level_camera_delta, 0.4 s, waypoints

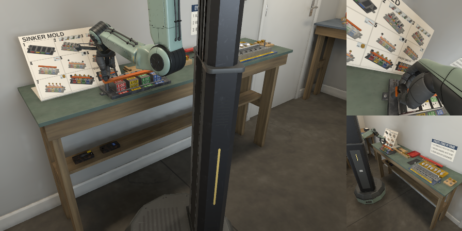R -321 470 1216, -1 100 3, -13 -3 99, 22, tips 18 35 148, 31 77 150, 8 76 149, -13 51 67. Base. Camera 1420, 0 49 87, 100 1 0

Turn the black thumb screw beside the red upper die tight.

R500499501500559500485t505528491i497486495m499488496r500500500 B500500500
